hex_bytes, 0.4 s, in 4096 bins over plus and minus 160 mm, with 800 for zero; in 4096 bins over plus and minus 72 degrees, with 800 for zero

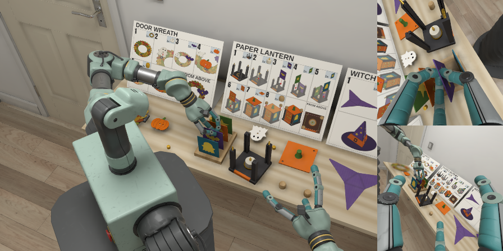R 207 1000 645, -21 7 98, 98 8 20, 142, tips 0 -82 147, 71 41 147, -71 41 147. L -4 1203 1045, 52 81 -26, -45 0 -89, 0, tips 0 7 146, 5 -5 145, -5 -5 145. Base. Camera 1312, -6 74 67, 100 8 0

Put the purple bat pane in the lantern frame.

800800800800800800000800800800800800800800800800B9E8D97777C47FA857BD78008008008008008008007FF80E800800800
